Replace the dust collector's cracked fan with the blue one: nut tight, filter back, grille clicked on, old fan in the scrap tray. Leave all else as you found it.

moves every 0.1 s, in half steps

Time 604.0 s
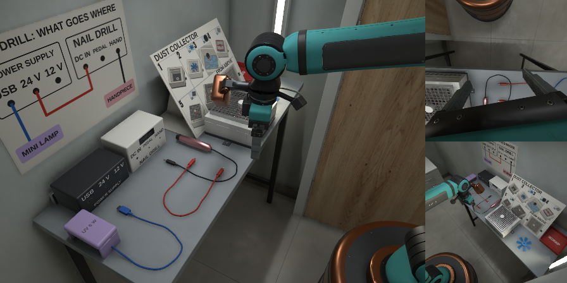C538 R528622403500600500477500403110

R502498499500500500460
R502496516502502504460
R500492543503504507460
R502488577505508511463
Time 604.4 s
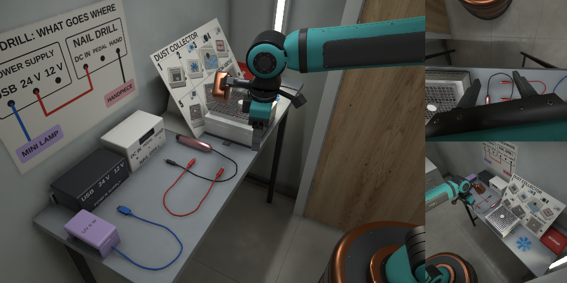C538 R528621407498600501476500403070

R501486601506512515500
R501486618505514517500
R502484625508514518500
R502484627508514520500
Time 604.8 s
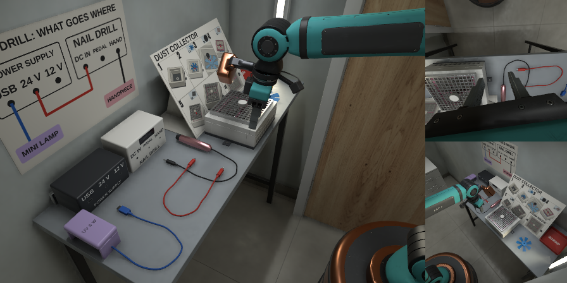C538 R528619427488599504469500405052

R502484627508514520500
R502484627508514520500
R502482627508514518500
R502482620509514518500
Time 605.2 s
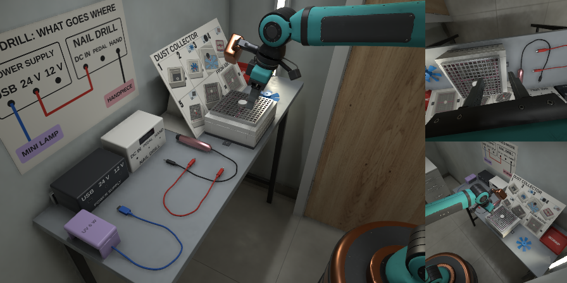C538 R529616448478597509461500408052

R502484610509514516500
R502488590508510514500
R502488568505508511500
R501492545
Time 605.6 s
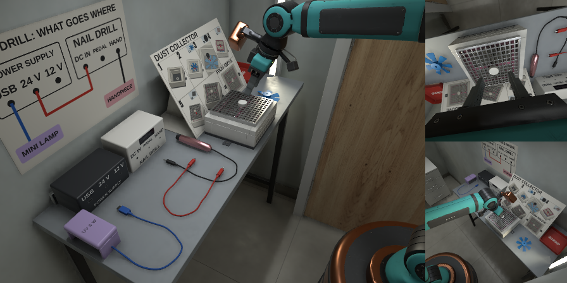C538 R529615463471595514455500410052

R501494523
R501498508503502501500
hold
hold
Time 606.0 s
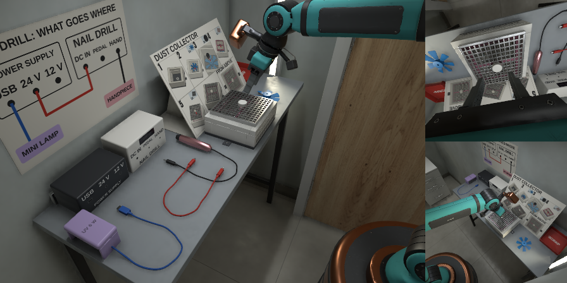C538 R529614465470594515454500411052

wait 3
R503496497
R503494497
hold
hold
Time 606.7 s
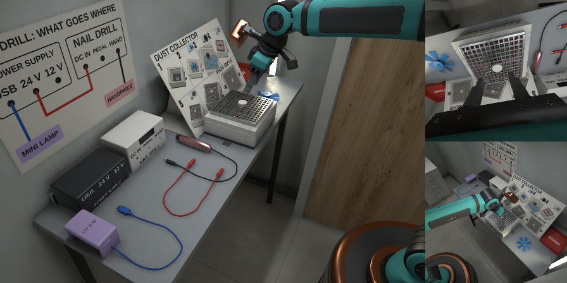C538 R529614465470594515454500411052

hold
R493522499
R484548502
R474568506
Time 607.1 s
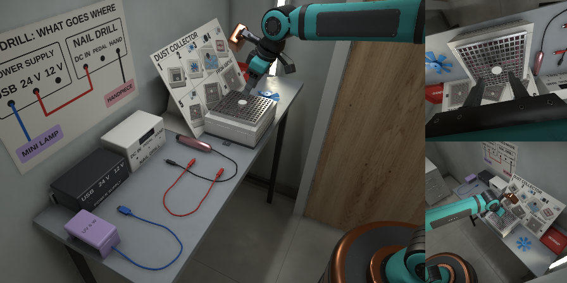C538 R527619465471594515454500411052

R473572509
R479562507
R484550504
R492528501
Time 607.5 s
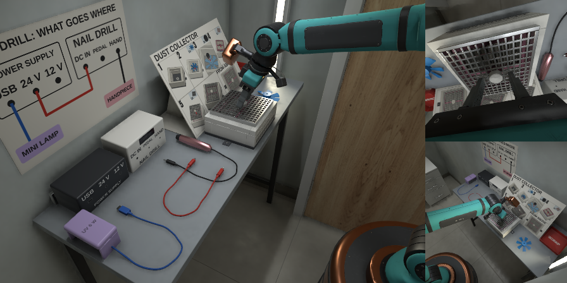C538 R523630467471594515454500411052

hold
hold
hold
R502498499500500500460
R502498499500500500460
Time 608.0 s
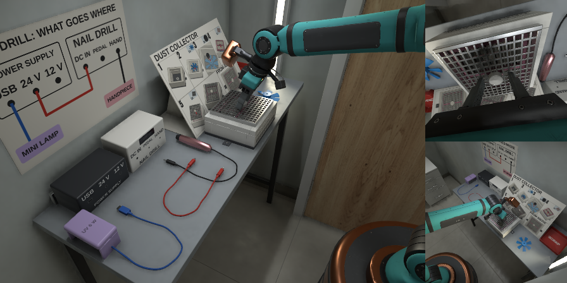C538 R523631467470594515454500411048

R502498499500500500460
R501496497500500500471
hold
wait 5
R501486497
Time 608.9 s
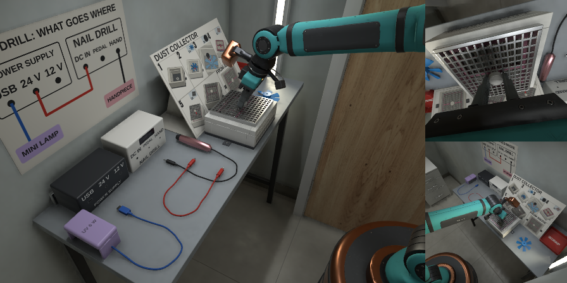C538 R523631467471594515454500411028

R501474497
R500454494
R495444487
R482446462
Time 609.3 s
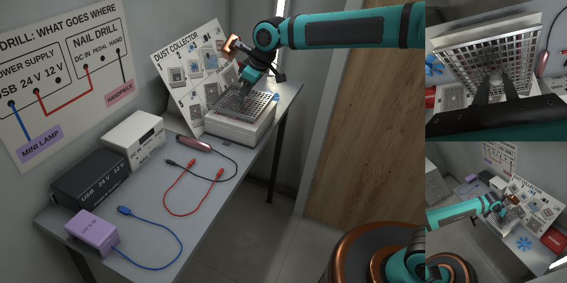C538 R522624466471594515454500411028

R467456431
R454472404
R445484388
R442494381
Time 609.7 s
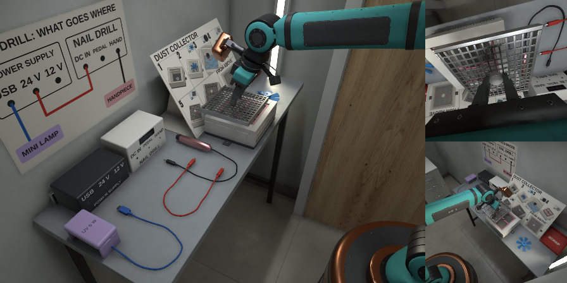C538 R515620451471594516454501411028

R442498379
R442498379
R442496379
R442496379
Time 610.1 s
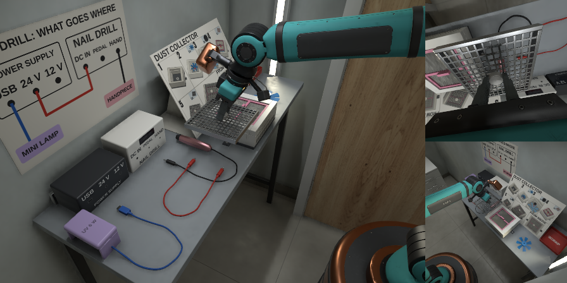C538 R504620431471594516454501411028

R442496379
R440498382
R440498382
R442498381
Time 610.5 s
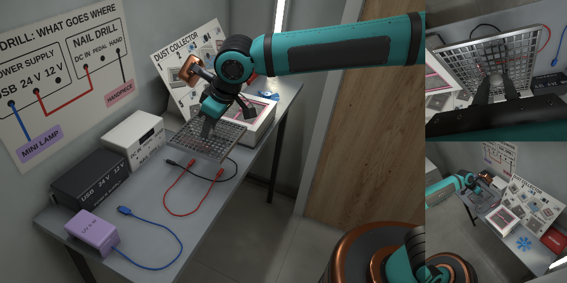C538 R494620411471594516454501411028

R442498379
R442508381
R445524387
R453552402
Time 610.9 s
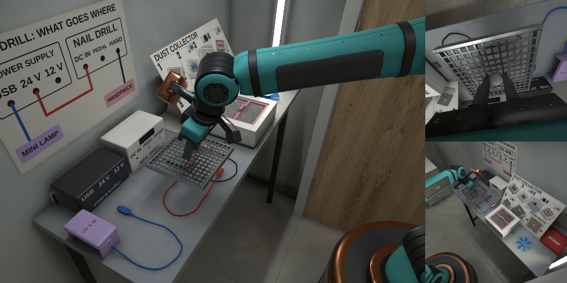C538 R484622391471594516454501411028

R464580424
R478600453
R490606476
R497592493
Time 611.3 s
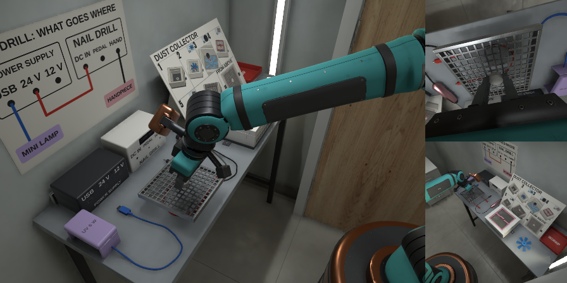C538 R480639383471594515454500411028

R501574497
R502548499
R502530499
hold
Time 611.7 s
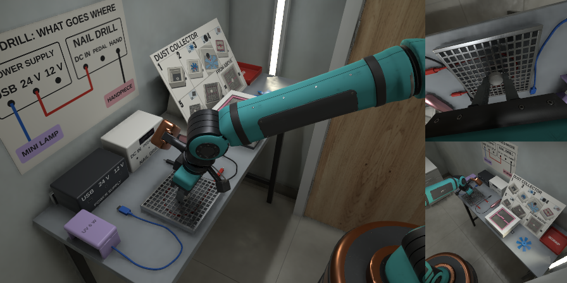C538 R480648383471594515454500411028

R503504501
hold
hold
hold
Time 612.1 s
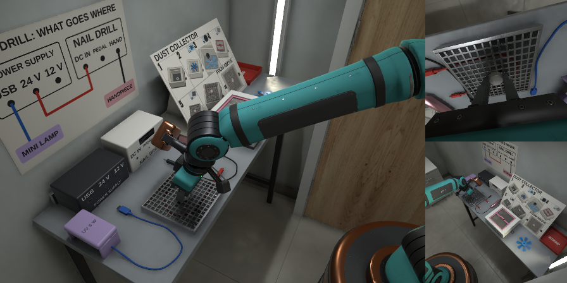C538 R480648383471594515454500411028

hold
R502498504
hold
hold
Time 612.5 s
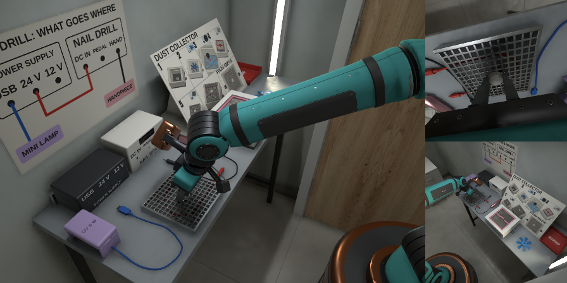C538 R480648383471594515454500411028

R503498501
hold
hold
R503498501501500502524
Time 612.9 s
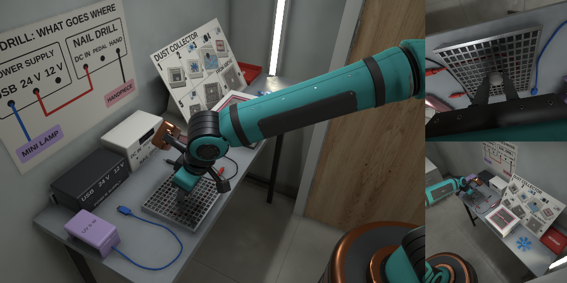C538 R480648383471594515454500411028

hold
hold
hold
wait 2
R510472498500500500504
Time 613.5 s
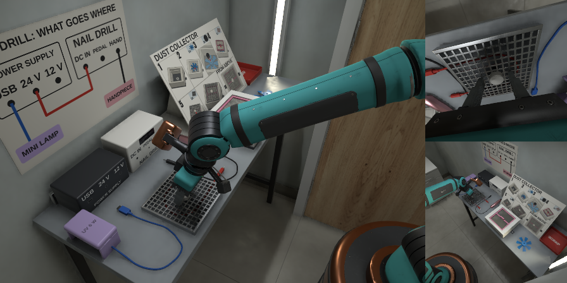C538 R480648383470594516454500411052

R521446498
R534432514
R542436539
R550448570497500499500
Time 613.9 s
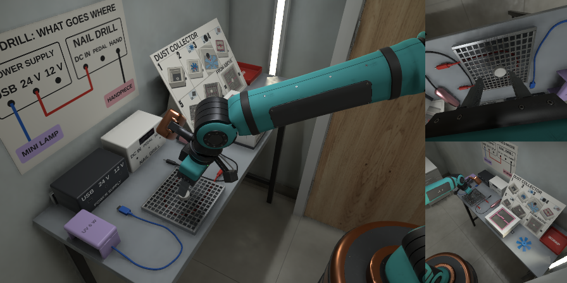C538 R484639385470594516455500411056

R556458594
R561462607
R561464611
R561464611502502499500
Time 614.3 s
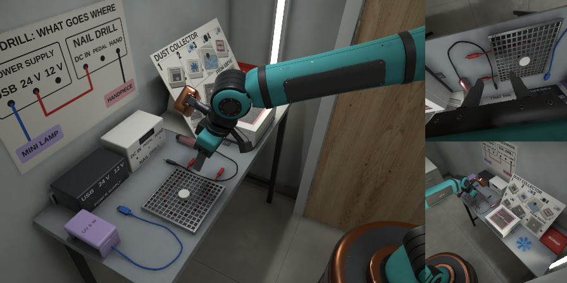C538 R494633402470594514455499411056

R561466611
R561466611
R561466611
R561468611
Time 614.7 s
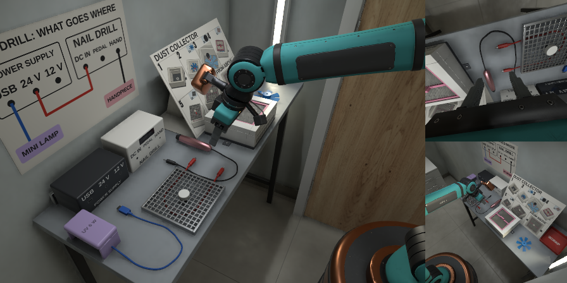C538 R504628421471594515454500411056

R561472611500502500500
R562474613
R562476613
R562478613501502497500
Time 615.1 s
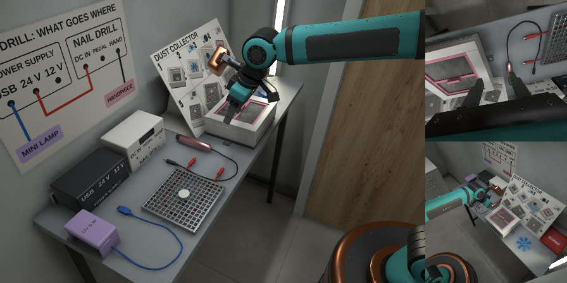C538 R514623440471594514453499412056

R563482610
R558484604
R551484593
R541486574
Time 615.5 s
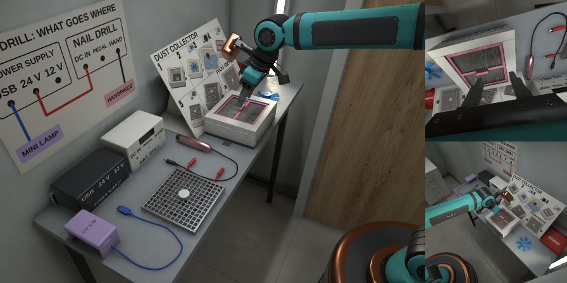C538 R524621458472595515453499412056

R531490554
R519494531
hold
hold
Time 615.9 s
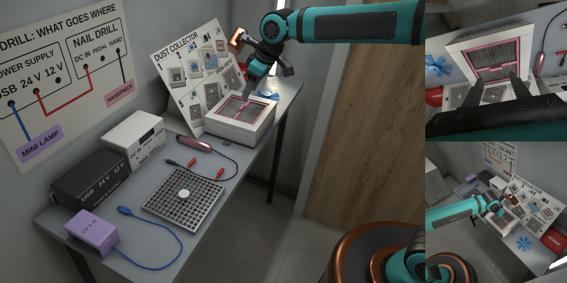C538 R528620465472595515453500412056

hold
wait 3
R502496495
hold
hold
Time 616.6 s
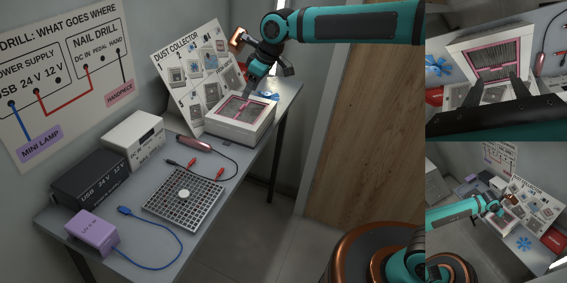C538 R528620465472595515453500412056

hold
hold
R494520500
R486544503
R482564508
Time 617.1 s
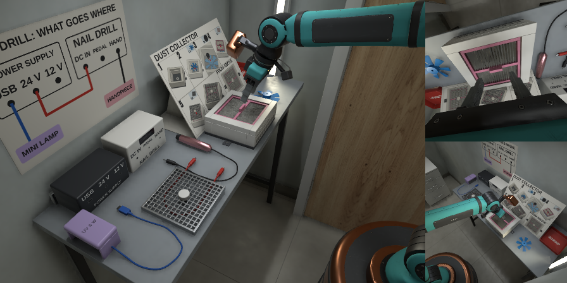C538 R526624465472595515453500412056

R482568508
R483558507
R489544505
R493526503
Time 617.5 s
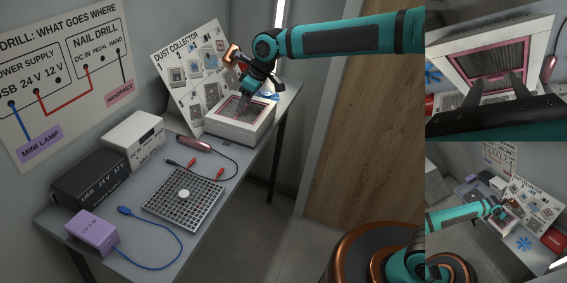C538 R524634467472595515453500412056

R498512501
hold
hold
hold
R501496497500502500460
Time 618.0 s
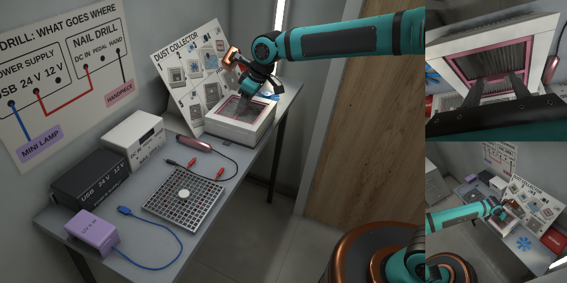C538 R523635467472595515453500412055

R501496497500502500460
R501496497500500500460
R502498499500500500490
R502498499500500500490
R502498499500500500490
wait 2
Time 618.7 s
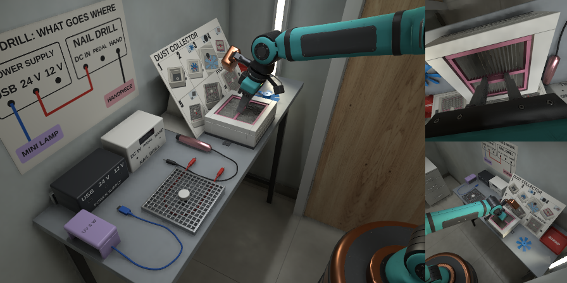C538 R523635467472595515452500412035

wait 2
R501488497
R501478497
R501460497
R500448494
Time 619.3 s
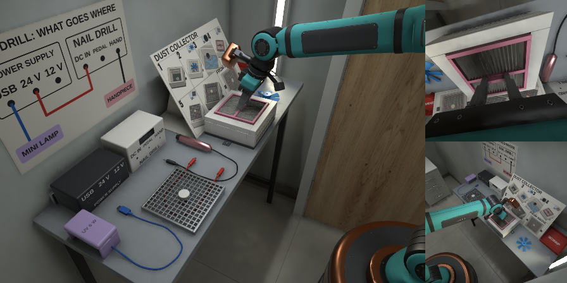C538 R523631467472595515452500412035

R494440481
R483440459
R468454427
R454472398
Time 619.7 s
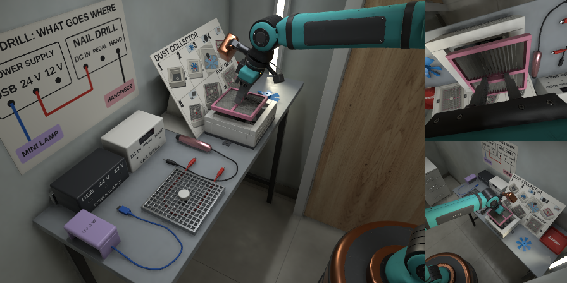C538 R520623459472595515452500412035

R443486378
R441494373
R440496371
R440498371
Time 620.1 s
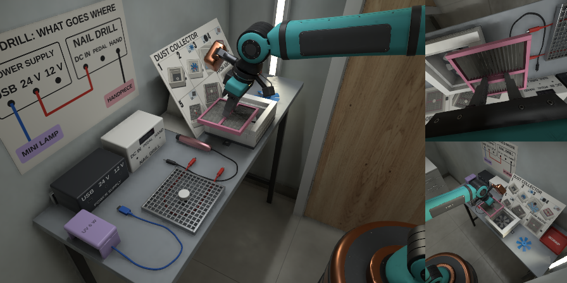C538 R509622438472595516452500412035

R440498371
R440498371
R440498371
R440498371
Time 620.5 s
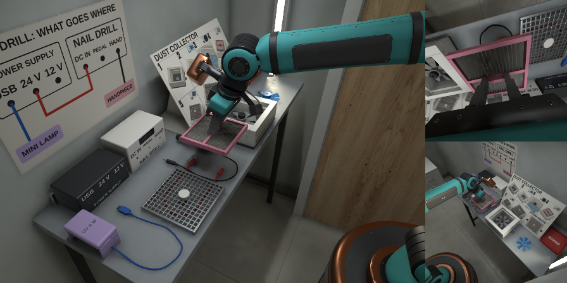C538 R499622417472595516452500412035

R440498371
R440498371
R440498371
R440500371
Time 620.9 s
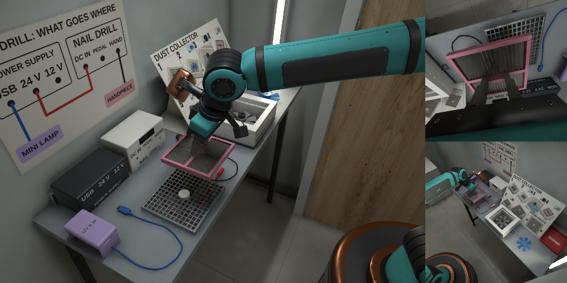C538 R489622395472595516452500412035

R440498371
R441498373
R441498373
R441498373
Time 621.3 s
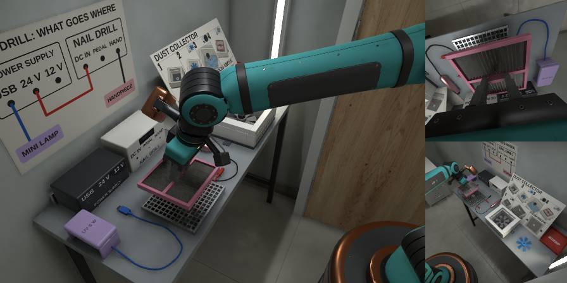C538 R478622374472595515452500412035

R441502373
R442508375
R448532383
R454558398
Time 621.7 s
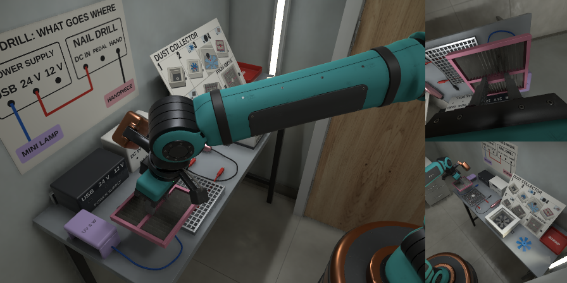C538 R468625353472595515452500412035

R468588427
R480604456
R492598482
R500582496
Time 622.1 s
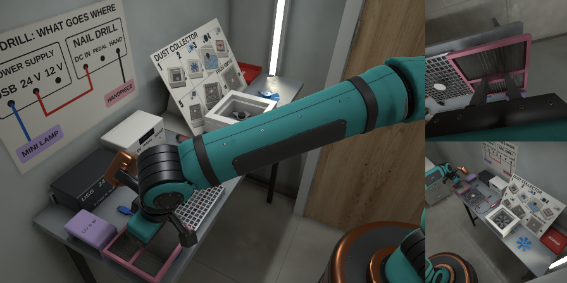C538 R464642345472595515452500412035

R503556501
R503534501
hold
hold
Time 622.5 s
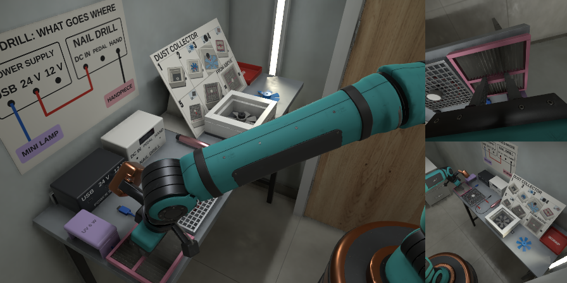C538 R465647345472595515452500412035

R500504500
hold
R500502500500500500500
hold
R503498501
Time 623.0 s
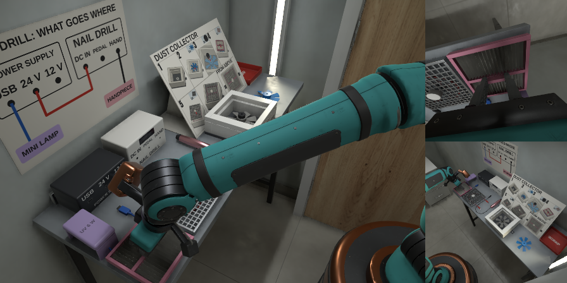C538 R464648345472595515452500412035

hold
R503498501
hold
R503496501
hold
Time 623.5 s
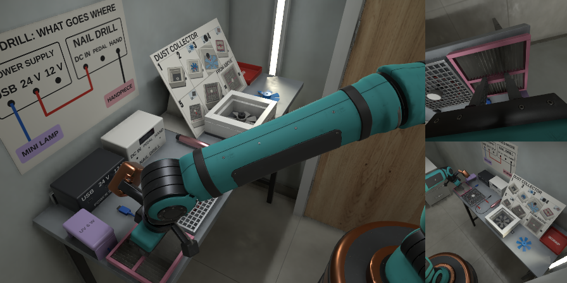C538 R465647345472595515452500412035

hold
hold
hold
R501498502500500500521
hold
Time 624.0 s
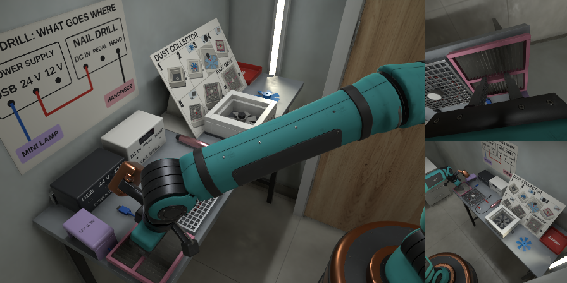C538 R465647345472595515452500412047

hold
hold
hold
hold
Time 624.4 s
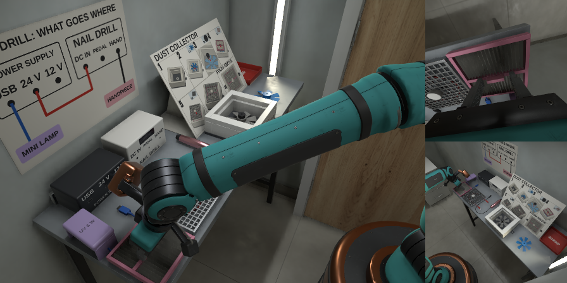C538 R465647346472595515452500412056

hold
R503498501
R503498503
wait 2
R502496504
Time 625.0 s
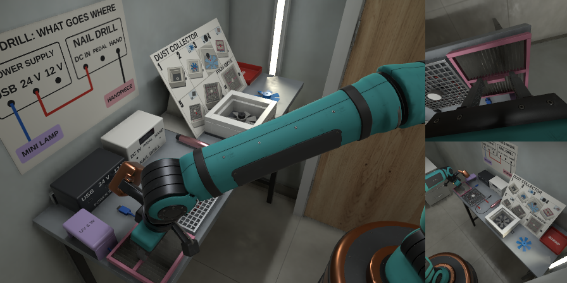C538 R465647346472595515452500412056

hold
hold
hold
R510474498500500500484
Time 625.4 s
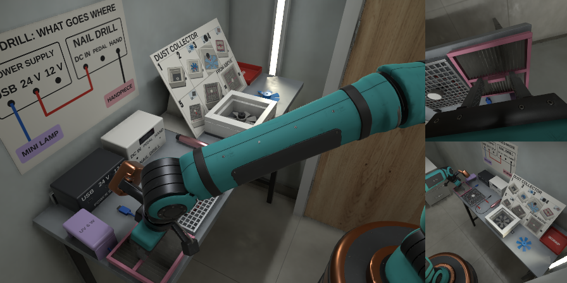C538 R465647346472595515452500412056

R519452499500502500500
R532440519498506501500
R541446548496514500500
R547460582495522498500
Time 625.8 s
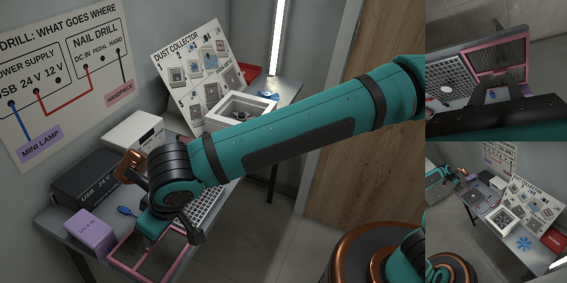C538 R469640348472595515450499414040

R552472606491528495500
R555478618491532495500
R557480623491534495500
R559480623493534494500
